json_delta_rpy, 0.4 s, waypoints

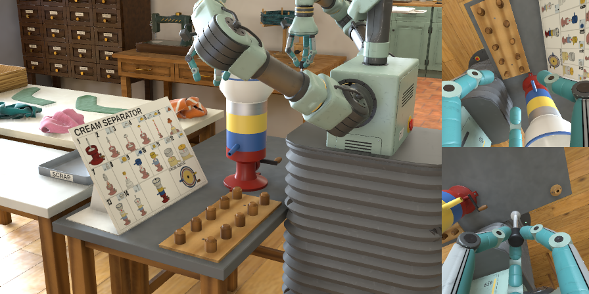R 317 -249 344, 0 0 -100, -81 -58 0, 15, tips 0 -15 146, 14 8 146, -14 8 146. L 371 256 382, 0 0 -100, 98 19 0, 67, tips 0 42 146, 36 -21 146, -36 -21 147. Base. Camera -326 1525 675, 45 -84 -32, -88 -47 0

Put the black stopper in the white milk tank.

{"right": {"position": {"x": 39.8, "y": 122.8, "z": 98.5}, "rotation": {"roll": 0.2, "pitch": -0.1, "yaw": 0.0}, "grip": 0.00, "thumb": {"thumb_x": 0.0, "thumb_y": 19.4, "thumb_z": -11.1}, "index": {"index_x": -25.9, "index_y": -14.4, "index_z": -18.1}, "middle": {"middle_x": 25.9, "middle_y": -14.5, "middle_z": -18.1}}, "left": {"position": {"x": -0.1, "y": 0.4, "z": 0.0}, "rotation": {"roll": -0.1, "pitch": 0.0, "yaw": 0.0}, "grip": 0.48, "thumb": {"thumb_x": 0.0, "thumb_y": 0.2, "thumb_z": 0.0}, "index": {"index_x": 0.3, "index_y": 0.3, "index_z": 0.0}, "middle": {"middle_x": -0.3, "middle_y": -0.6, "middle_z": 0.0}}, "base": {"forward": -0.1, "left": 0.2, "turn_left": 0.0}}
